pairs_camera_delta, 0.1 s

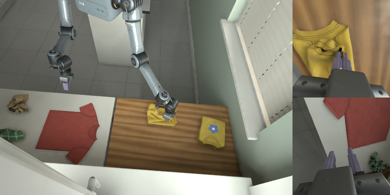R -541 -77 1300, -22 66 72, -2 74 -68, 34. L 153 155 1398, -5 53 84, -46 74 -49, 5. Base. Camera 2093, 5 -53 -84

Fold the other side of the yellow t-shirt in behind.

R: position x=+0 y=+0 z=+0 | L: position x=+13 y=-1 z=+0 rotation rx=+0.3 ry=-2.6 rz=-4.2 grip=-2 | base forward=+0 left=+0 turn_left=+0.0
